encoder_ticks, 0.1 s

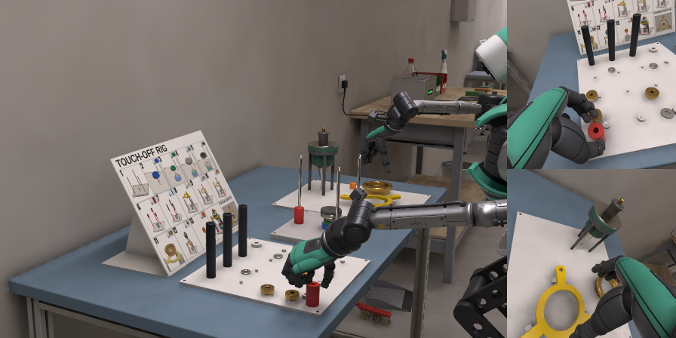R joints 91 67 -79 125 -127 95 -92, 487 -262 137, 0 0 -100, 83 -56 0, 96, tips 15 -12 123, 21 106 124, 4 106 125, -13 107 122, -28 104 102. L joints 103 117 -108 114 106 -38 4, 383 457 54, 8 -43 -90, -98 -18 0, 35, tips 15 -21 125, 24 -71 125, 6 -72 125, -10 -41 66, -21 -39 60. Torso joints 226. Base. Camera -87 1592 587, 46 -86 -24, -88 -47 1
3087,2805,1147,3469,603,3134,1003,96,15,-12,123,21,106,124,4,106,125,-13,107,122,-28,104,102,3217,3383,817,3346,3256,1611,2090,35,15,-21,125,24,-71,125,6,-72,125,-10,-41,66,-21,-39,60,226,0,0,2048

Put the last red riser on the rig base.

3087,2806,1147,3469,603,3133,1003,96,15,-12,123,21,106,124,4,106,125,-13,107,122,-28,104,102,3212,3376,790,3340,3259,1641,2075,35,15,-21,125,24,-71,125,6,-72,125,-10,-40,66,-21,-39,60,226,0,0,2048
